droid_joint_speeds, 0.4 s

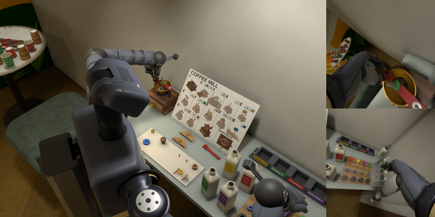R joints 91 85 -73 131 -105 78 -133, 441 -329 1140, 0 0 -100, 100 0 0, 96, tips 15 -12 123, 21 106 124, 4 106 125, -13 107 122, -28 104 102. L joints 72 84 -86 92 51 -83 103, 439 633 966, 0 -1 -100, -3 -100 1, 19, tips 16 -30 124, 24 -64 125, 6 -65 124, -10 -40 63, -21 -39 56. Torso joints 751. Base. Camera -23 -544 1939, 28 66 -70, 91 -41 -1

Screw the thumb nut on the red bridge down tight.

[0.02, -0.01, 0.02, -0.02, 0.03, 0.03, -0.01, 0.00, 0.000, 0.000, 0.000, 0.000, 0.000, 0.000, 0.000, 0.000, 0.000, 0.000, 0.000, 0.000, 0.000, 0.000, 0.000, -0.05, 0.45, -0.06, 0.13, 0.33, 1.33, -1.79, 0.97, 0.000, -0.030, -0.012, -0.001, 0.013, -0.003, 0.000, 0.013, -0.005, 0.000, 0.000, -0.007, -0.001, 0.000, -0.004, -0.013, 0.000, 0.000, 0.000]
